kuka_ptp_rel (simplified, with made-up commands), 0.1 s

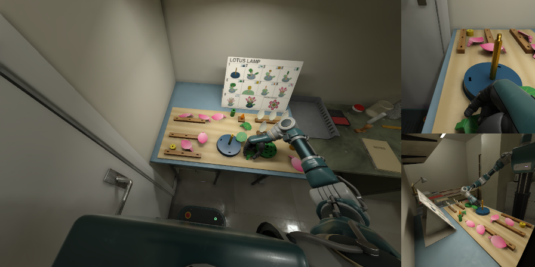R joints 28 40 -32 68 96 -94 -55, 423 -217 34, -56 17 -81, 29 96 0, 17, tips 15 25 124, 15 70 126, 6 44 74, -10 40 66, -22 39 59. Torso joints 797. Base. Head 7 58. Camera 122 3 685, 53 6 -85, 11 -99 0

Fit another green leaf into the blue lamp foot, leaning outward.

GRIP(16.4)
